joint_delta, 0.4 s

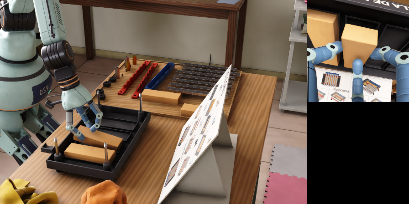R joints 44 33 97 38 31 -146, 443 -375 852, 35 -5 -93, 29 95 6, 33, tips 0 -34 146, 17 21 142, -11 6 138. Torso joints 211. Base. Camera 1011 -1388 1585, -29 82 -48, 94 33 -1

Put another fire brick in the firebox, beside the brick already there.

R498514503518487480485t500516495i490481493m500500500 B500500500
